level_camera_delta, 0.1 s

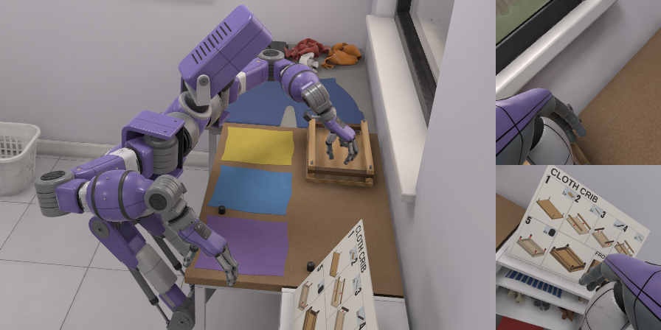R -53 1005 1136, 0 100 0, 94 0 -33, 96, tips 15 -12 123, 21 106 124, 4 106 125, -13 107 122. L 336 1084 1783, 0 100 0, -93 0 37, 36, tips 15 -22 124, 24 -72 126, 6 -72 125, -10 -41 66. Base. Camera 1209, 2 53 85, 100 -3 0

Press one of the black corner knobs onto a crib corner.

R500500500500500500500 L499505443500514500500t500500500i500501500m500500500r500500500
